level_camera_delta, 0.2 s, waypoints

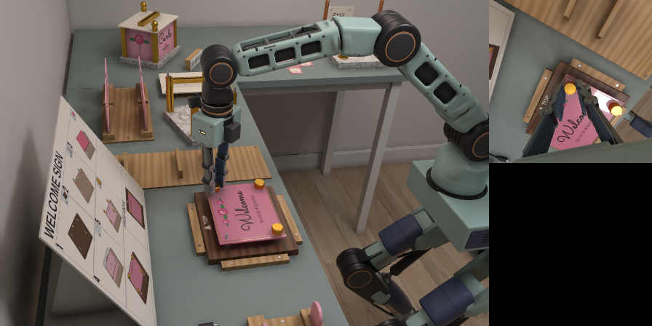R -26 691 924, 0 100 1, 57 -1 82, 24. Base. Camera 761, 3 57 82, 100 -6 0

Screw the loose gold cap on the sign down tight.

R500500502501612501489 B500500500
